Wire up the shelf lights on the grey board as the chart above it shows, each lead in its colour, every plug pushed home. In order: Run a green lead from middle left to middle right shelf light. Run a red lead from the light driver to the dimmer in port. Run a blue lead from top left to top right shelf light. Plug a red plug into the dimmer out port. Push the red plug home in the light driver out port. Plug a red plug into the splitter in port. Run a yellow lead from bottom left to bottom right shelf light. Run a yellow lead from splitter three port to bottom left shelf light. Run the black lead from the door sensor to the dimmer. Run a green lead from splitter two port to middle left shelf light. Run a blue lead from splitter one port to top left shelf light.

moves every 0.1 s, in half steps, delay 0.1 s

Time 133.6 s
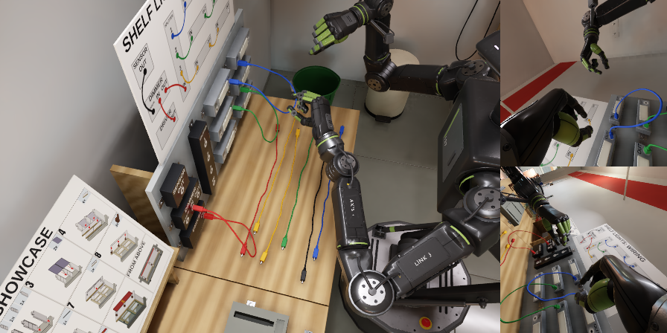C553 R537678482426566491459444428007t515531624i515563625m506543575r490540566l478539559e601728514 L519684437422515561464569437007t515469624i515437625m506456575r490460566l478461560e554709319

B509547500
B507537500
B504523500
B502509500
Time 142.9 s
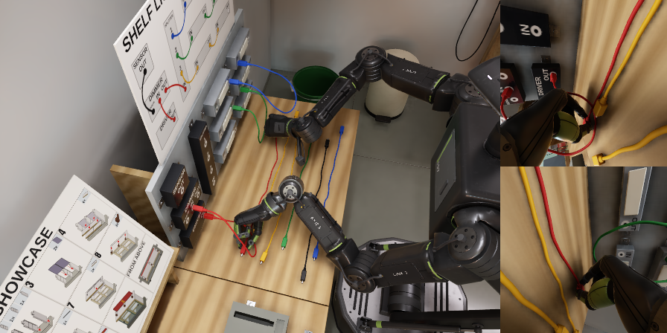C553 R515761489507571570400501509000t515537624i516558626m506544566r490541558l479541553e588702505 L487760378482571432596499472000t514463624i516442626m507456565r490459558l478459553e568756357

R544464481t502520492i504476490m500500497r500501498l500501498 L546462491502502502500t503484494i503517493
R567470472t502516495i503480493e519486519 L566466480502506502500t503485495i503515494m500499498r500499499l500499499
R586478467502500502500t502519493i503477491m500501498e521490520 L581476473500506502500t502484494i503517493m500499499r499498499
R595486463502498500500t503523491i503474489r499501499e520494517 L590482470500508502500t502480493i504521492
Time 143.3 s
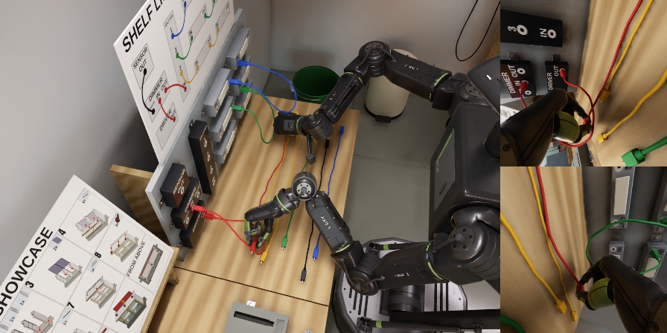C553 R524755485507571570400501509000t514536624i517558626m506544563r490542556l478542551e591700508 L496754377479571433595500470000t515464624i516441626m507456563r490459556l478458551e571759355

R594490458502496500500t504527489i506472487r499502499 L588486468500510500500t503477491i504524490
R573492451499490504500t504530487i503469484 L568494466500514498500t503476489i504528487
R546494441499484506500t506532485i505467482r500501500 L546498467504520499500t505475488i502533484
R518498428498476510500 L517504468506526499500t507472486i506536482e526510441
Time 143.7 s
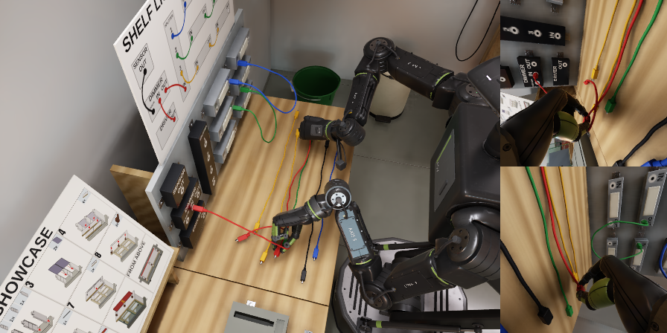C553 R544752475500571570400497503000t512536624i516557626m506545562r490543555l478542551e594701510 L515751370470571437591502459000t512460623i516439626m507455562r490457556l478458551e582766344

R495500418496470512500t506529487i506470484 L495508471506532501500i506535482
R485502417496468514500t505521492i504477490 L486510473506534501500
R485504419495468515500t504516495i503483493r500500499e470510471 L486510473508534499500
R487502419495468515500e470506471 L486508473508534499500
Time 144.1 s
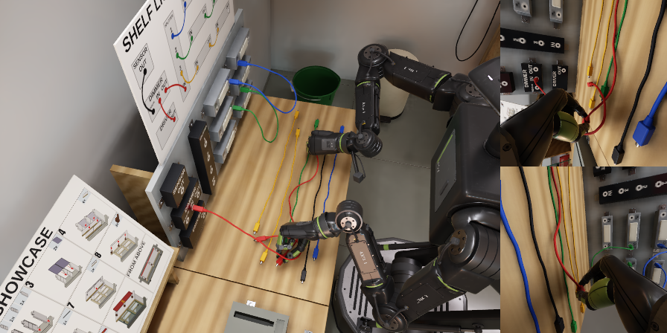C553 R542753460481572567402489483000t512536624i516557626m506545562r490543556l478542551e589703505 L514753365458574447581504441000t511461623i516440626m507455562r490457556l478458551e586767333

R484500421495468515500e474510472 L486508473508534501500
R482498424494468515500e479506476 L488504476510536502500
R477494429494468515500t504521493i503480492r500500501e484502483 L489498480510536502500
R469488440492466513500t504519493i503482493e495494495 L492488489512534504500
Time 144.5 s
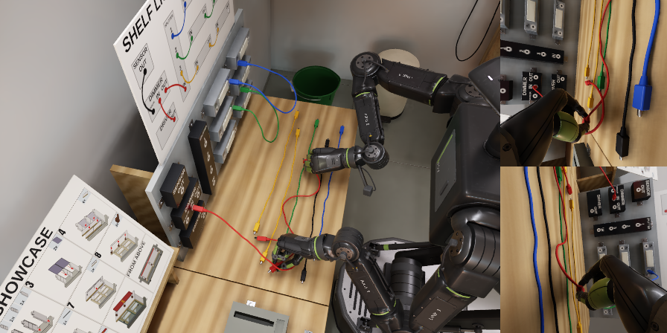C553 R537753440454570554413475458001t513535625i517557626m506545562r490543555l478542551e582704498 L510754360445577468560509420000t511461623i517440626m507455562r490457556l478458551e592764314

R463482452490466511500t503519493i502482493e503484507 L494480497512534504500
R458474459488468512500t504521492i502479491e508482513 L498472502512534504500
R453472462486468512500t505524491i502475489e512484516 L499468504514534504500
R451472464486466510500t506527489i506472487e512484514 L499470504515534505500t507474488i505532485
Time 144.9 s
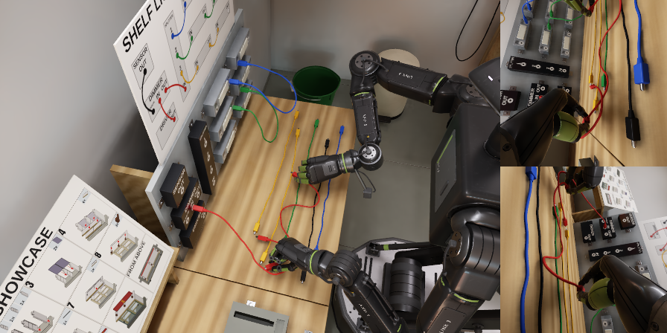C553 R529750429439569538426466442000t511535624i516557626m506545562r490543556l478542551e583702499 L508751360438577487540517410000t511461623i517440626m507455562r490457556l478458551e592760306

R451470464488466510500t506530487i506469485e510484514 L497468504513534506500t507472487i505533484
R453470464488468510500t507533484i507467482e508492511 L497468504513534506500t507471486i506535482
R453472466486468510500e505498505 L497468504514534504500t508470486
R448474467486468510500 L495470505514534504500
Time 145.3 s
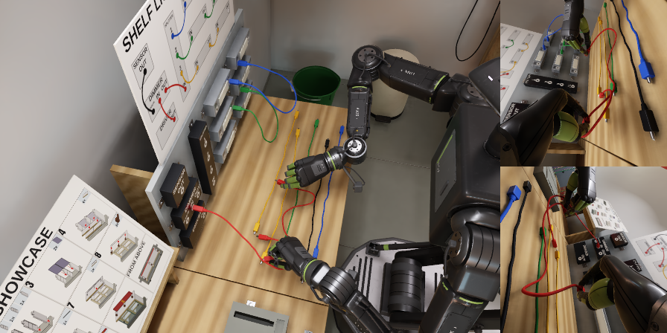C553 R516744418426566512447454428000t510536624i516556626m506545562r490543556l478542551e584699501 L507743361434574514512529405000t511461623i516440626m507455562r490457556l478458551e590753296

R446474471488470510500 L491470507511532506500
R440480482491474509500 L476474510507528507500
R431488499493478507500t512531485 L459480514503524509500t507472487i505532484
R423496516495484505500 L442484519498520512500t506479492i504525490
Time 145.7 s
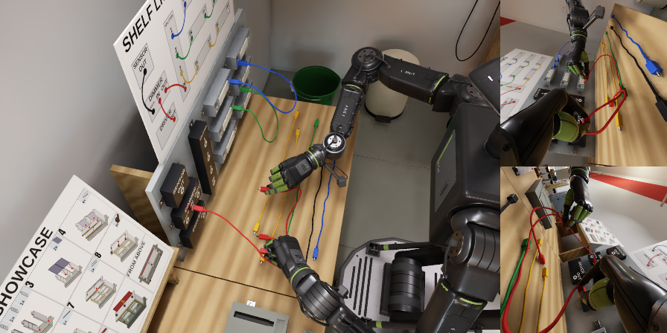C553 R503739411422562491466446423000t507537623i516556626m506545562r490543556l478542551e583702499 L502737363436569534489535407000t511461624i516441626m507455562r490457556l478458551e582749297

R417498525497488504500 L432486521494516513500t505486495i502518493
R419498527497490504500 L430486521492514513500t506484494i503520492
R427500527497492504500 L434488518494512511500t506480493i504524491
R448502522500494502500 L451490514494508509500t506476491i505526489
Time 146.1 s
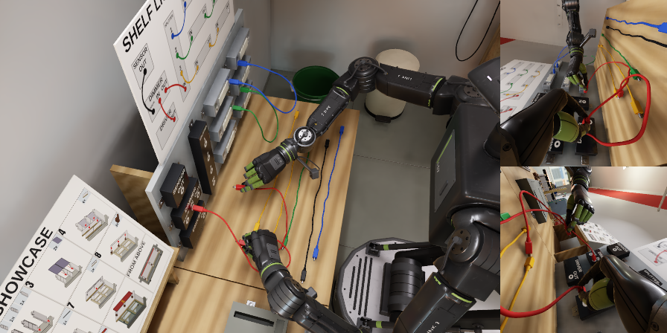C553 R485740415422559482475444421000t508537623i516556626m506545562r490543556l478542551e581710494 L486735368435565539474530408000t512463624i517441626m507455562r490457556l478458551e567744304

R468500513t513532486 L472492510497506506500t506473489i503529487
R487498506500500502500t513529488i505471485 L489494504499502504500t506475489i501527487
Rt513521493i504479491r499501499 Lt506482494i503519493
R502496502t512516495i502485494 Lt506483494i503518493
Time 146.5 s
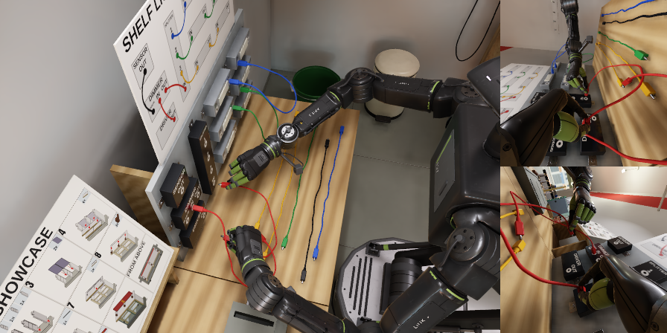C553 R478740417422559481477444420000t509536624i517556626m506545562r490543556l478542551e580713492 L480734369434563540470527409000t511463624i516442626m507455562r490457556l478458551e563743306

Rr500500499
Rt505518494
Rt501517494
R504496503
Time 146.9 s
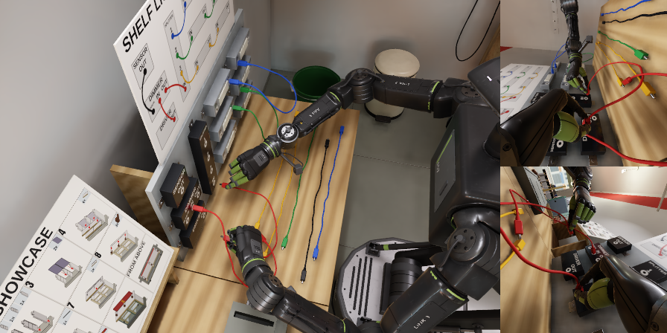C553 R478740417421559481477444421001t517535625i516557626m506545562r490543555l478542551e580713491 L480734369434563540470527408000t512464624i516442626m507455562r490457556l478458551e563743306

L504498503
Rt500517494i503483493
hold
hold
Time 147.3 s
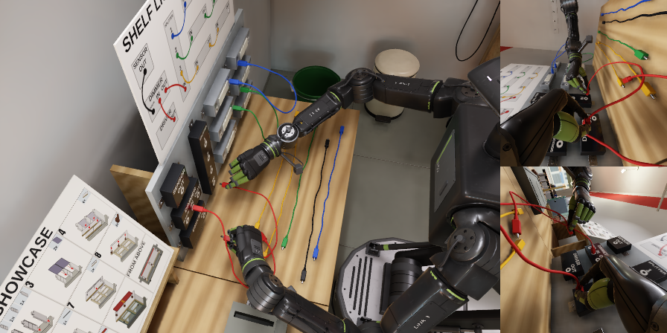C553 R478740417421559481477444421001t515535624i516557626m506545562r490543555l478542551e580713492 L480734369434563540470527408000t512464624i516442626m507455562r490457556l478458551e564743306

hold
Rt500516495
R502496500
R498496502500498500500
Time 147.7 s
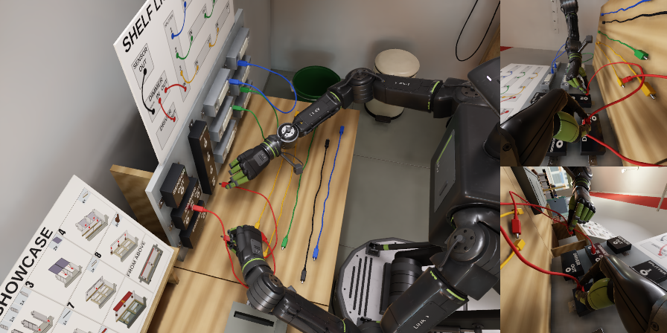C553 R478740417421559481477444421001t513535624i516557626m506545562r490543555l478542551e580713492 L480734369434563540470527408000t512464624i516442626m507455562r490457556l478458551e564743306

R493496503500496500500
R491494505498496500500
R491496505498496500500
R493496503
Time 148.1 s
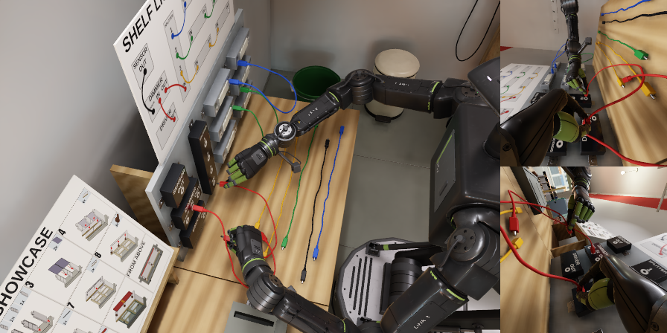C553 R476739417422559478479443420001t512535624i516557626m506545562r490543555l478542551e579714490 L480734369434563540470527408000t512464624i516442626m507455562r490457556l478458551e564743306

R495496503
R495496503
R495498503
R495498505502498502500
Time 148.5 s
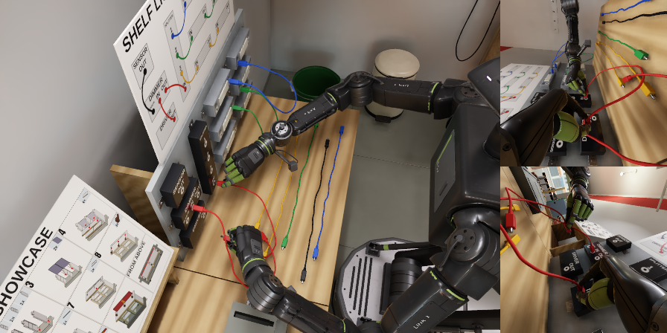C553 R474739417422559478480443420001t512535624i516557626m506545562r490543555l478542551e578714489 L480734369434563540470527408000t512464624i516442626m507455562r490457556l478458551e564743306

R495496507t502519493i503482493
R492496509502498502500t503523492i504479492
R491498509501498504500t503526490i505476490
R490498511499498504500t503528488i505473488
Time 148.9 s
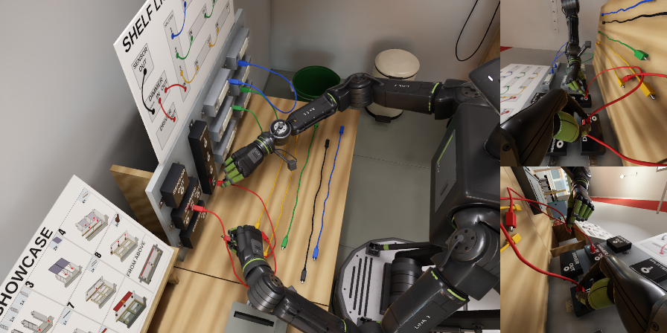C553 R474739418422558476482444419001t513535624i516556626m506545562r490543555l478542551e578715488 L481734369434563540470527408000t512464624i516442626m507455562r490457556l478458551e563743306

R488498510t503532486i506471485
Rt503534484i506469483
hold
Rt504534484
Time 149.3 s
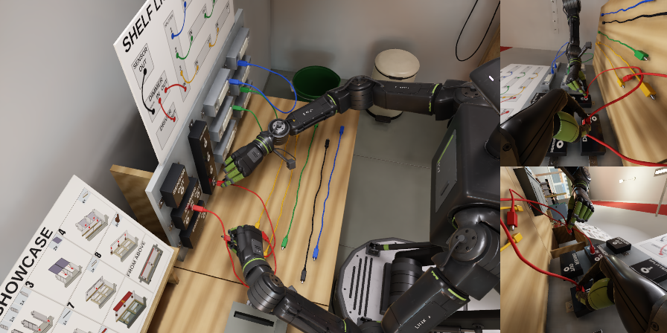C553 R474739418422557475484443419000t512534625i517555626m506545562r490543555l478542551e578717488 L481734369434563540470527408000t512464624i516442626m507455562r490457556l478458551e563743306

Ri505470484
hold
hold
hold
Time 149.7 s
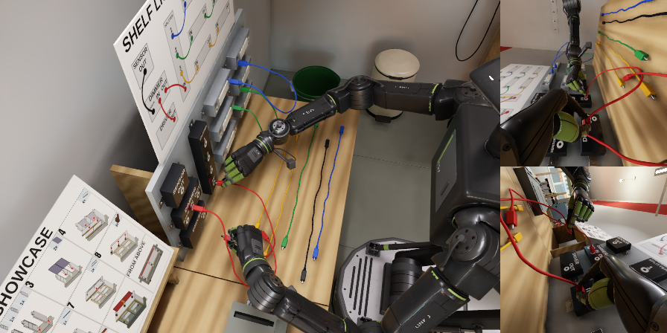C553 R474739418422557475484443419000t511535624i517555626m506545562r490543555l478542551e579717488 L481734369434563540470527408000t512464625i516442626m507455562r490457556l478458551e563743306

R493496505
R498496502
R502498498
R505498495
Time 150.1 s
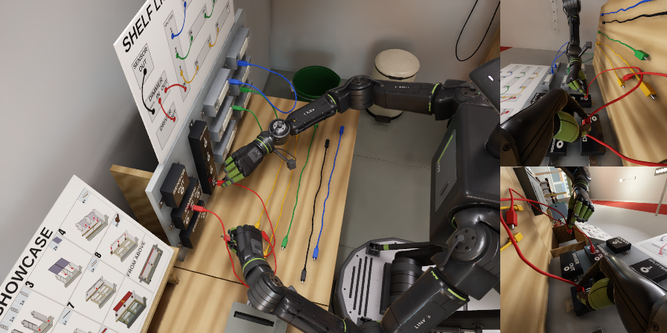C553 R474739418422557475484443419000t509535624i517555626m506545562r490543555l478542551e579717488 L480734369434563540470527408000t512464625i516442626m507455562r490457556l478458551e563743306

R509498495t510533485 L504496501
R512496498t513525490i503477489
R510494500t516516496i501487495
Rt515513498i501487495
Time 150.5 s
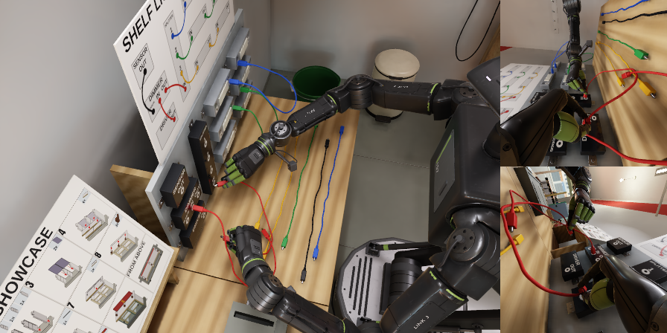C553 R475739417422557476484443419000t501539621i518552625m506545562r490543555l478542551e579717489 L480734369434563540470527408000t512464625i516442626m507455562r490457556l478458551e564743306

hold
Rt511516496
hold
Rt505518494
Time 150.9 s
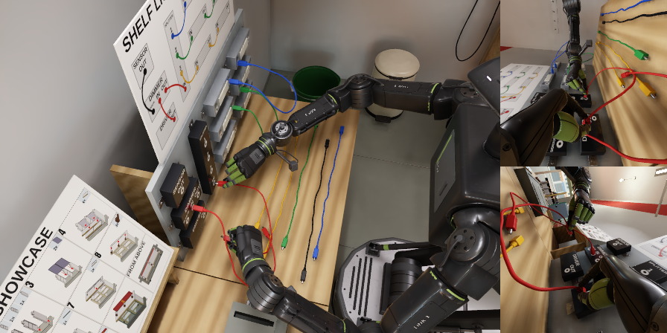C553 R475739417422557476484443419000t508535624i516555626m506545562r490543555l478542551e579717489 L480734369434563540470527408000t512464625i516442626m507455562r490457556l478458551e564743306

hold
Rt504518494i503483493
R506498501
R512498500
